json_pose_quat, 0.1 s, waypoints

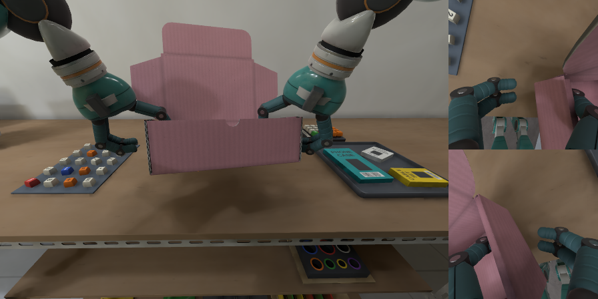R 520 -123 124, 33 17 -93, -37 -88 -30, 46, tips 0 -34 132, 12 29 131, -12 29 131. L 522 173 113, 30 -23 -93, 21 -93 30, 55, tips 0 55 135, 12 -17 129, -12 -17 129. Base. Head 0 28. Camera 199 0 275, 88 0 -47, 0 -100 0
{"right": {"position": [0.520, -0.123, 0.124], "rotation": [0.123, -0.959, 0.210, -0.147], "gripper": 0.046, "thumb": [0.000, -0.034, 0.132], "index": [0.012, 0.029, 0.131], "middle": [-0.012, 0.029, 0.131]}, "left": {"position": [0.522, 0.173, 0.113], "rotation": [0.135, 0.973, 0.126, 0.138], "gripper": 0.055, "thumb": [0.000, 0.055, 0.135], "index": [0.012, -0.017, 0.129], "middle": [-0.012, -0.017, 0.129]}, "base": [0.000, 0.000, 0.000], "head": [0.002, 0.489]}

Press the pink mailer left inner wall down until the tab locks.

{"right": {"position": [0.526, -0.135, 0.105], "rotation": [0.127, -0.940, 0.240, -0.206], "gripper": 0.032, "thumb": [0.000, -0.010, 0.117]}, "left": {"position": [0.542, 0.191, 0.099], "rotation": [0.143, 0.964, 0.109, 0.195], "gripper": 0.040, "thumb": [0.000, 0.028, 0.129], "middle": [-0.012, -0.018, 0.129]}, "head": [0.013, 0.487]}
